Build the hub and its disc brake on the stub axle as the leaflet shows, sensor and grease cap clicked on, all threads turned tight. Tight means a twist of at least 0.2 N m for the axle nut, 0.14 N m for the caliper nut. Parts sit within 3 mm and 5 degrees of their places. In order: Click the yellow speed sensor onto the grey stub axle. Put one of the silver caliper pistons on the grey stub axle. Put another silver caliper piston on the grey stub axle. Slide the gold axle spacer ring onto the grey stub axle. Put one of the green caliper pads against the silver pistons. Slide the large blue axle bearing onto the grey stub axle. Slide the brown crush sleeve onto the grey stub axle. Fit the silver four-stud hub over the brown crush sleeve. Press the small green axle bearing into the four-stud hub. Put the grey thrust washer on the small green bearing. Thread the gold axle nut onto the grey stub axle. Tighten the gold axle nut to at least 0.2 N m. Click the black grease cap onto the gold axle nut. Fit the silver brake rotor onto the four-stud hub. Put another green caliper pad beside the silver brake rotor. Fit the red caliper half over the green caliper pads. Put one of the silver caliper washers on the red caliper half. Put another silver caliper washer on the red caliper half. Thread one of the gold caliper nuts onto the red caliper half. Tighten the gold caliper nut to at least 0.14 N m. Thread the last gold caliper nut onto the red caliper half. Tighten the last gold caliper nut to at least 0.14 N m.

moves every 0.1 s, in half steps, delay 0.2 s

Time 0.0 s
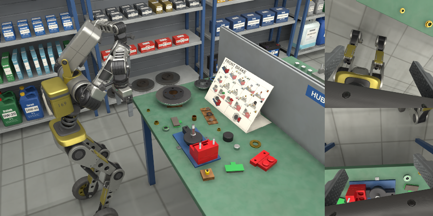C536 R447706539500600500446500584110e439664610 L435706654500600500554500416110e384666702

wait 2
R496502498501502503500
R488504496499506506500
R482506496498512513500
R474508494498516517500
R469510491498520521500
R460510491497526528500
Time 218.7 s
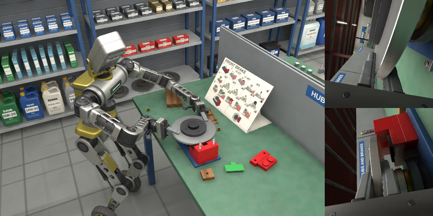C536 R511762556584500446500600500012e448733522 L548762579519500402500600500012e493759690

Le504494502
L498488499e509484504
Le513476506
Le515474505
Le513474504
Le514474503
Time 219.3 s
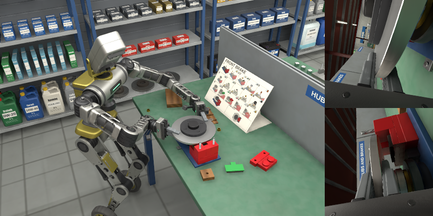C536 R511762556584500446500600499012e448732522 L548762579519499402500600499012e494755691

Le513474502
Le513474500
Le513474500
Le512476499
Le513472497
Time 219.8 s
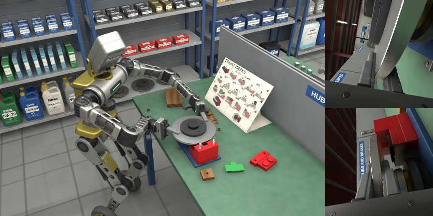C536 R511762556584500446500600499012e448732522 L548762579520499402500600499012e498748692

Le513470497
hold
hold
hold
R496490503 L498492499
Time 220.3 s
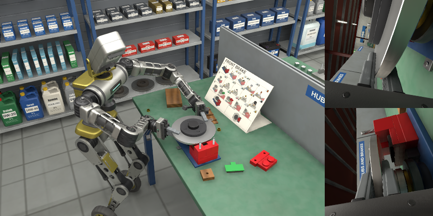C536 R511762556584500446500600499012e448733522 L548762579520499402500600500012e501741692

R496494503 L498496499
R496500503 L498502499
R498500504 L498502499
R496500503 L498502499
R496500503 L498502499
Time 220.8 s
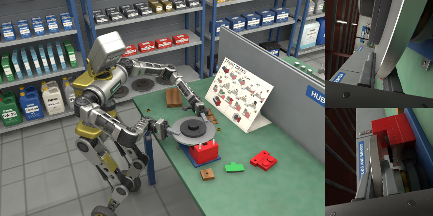C536 R511764556584500446500600500012e448734522 L548764579520499402500600500012e500742692

R496504503 L498508499
R496506503 L497512501
R496510503500496500500e503504508 L497516501
R499512502e503504508 L497518501501500503500
R499514502501496503500e500506504 L497522501502500505500
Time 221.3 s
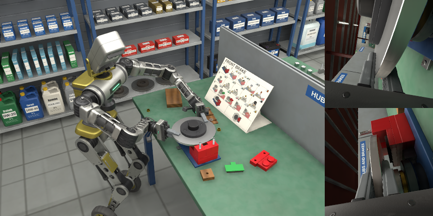C536 R511765556584497446503600499012e448735523 L549764579520498402503600499012e500743691

R500516500500494504500e500504504 L497524501
R500516500500494504500
hold
hold
R498502504499496502500 L498512499498500504500
